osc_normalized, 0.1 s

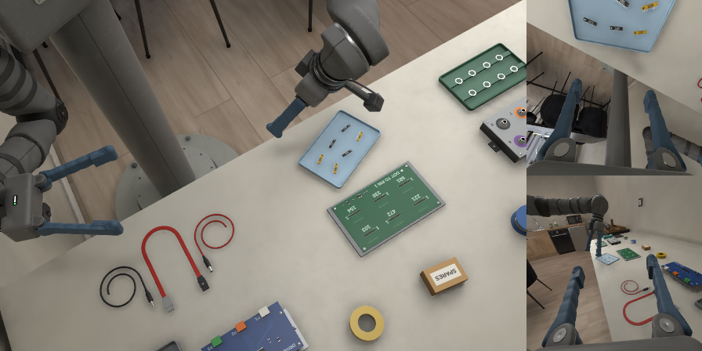R 387 -241 182, 63 77 -7, 78 -63 4, 124. L 497 109 96, -42 -1 -91, 1 -100 0, 124. Camera 811 -296 811, -34 31 -89, 78 61 -9

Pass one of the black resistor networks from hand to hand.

[0.000, 0.000, 0.000, 0.000, 0.000, 0.000, -1.00, -0.006, -0.001, -0.044, 0.000, 0.000, 0.014, -0.35]
